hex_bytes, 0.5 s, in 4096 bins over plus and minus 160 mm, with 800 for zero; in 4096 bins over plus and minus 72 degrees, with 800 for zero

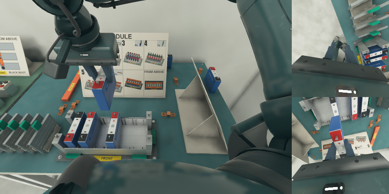R -116 222 278, 1 96 27, -100 0 1, 27. L -405 311 93, 0 100 0, 59 0 80, 33. Base. Head -24 47. Camera 491, 0 73 68, 100 0 0

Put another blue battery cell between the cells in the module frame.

B0EA01AC480580080FFF5800800800800800800B3C800800800800800
